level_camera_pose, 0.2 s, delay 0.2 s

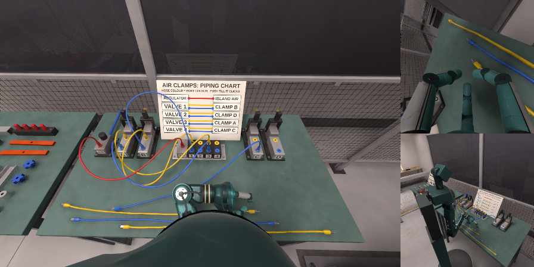R 169 628 178, 79 61 -1, -61 79 2, 25, tips 0 -21 152, 18 11 152, -18 10 152. Base. Head 13 51. Camera 690, 0 78 63, 100 0 0
R542657295579561499439579502025t500500500i500500500m500500500 B500500500 E500500

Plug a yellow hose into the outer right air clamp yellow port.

R540660295579562498438579502025t500500499m501500499
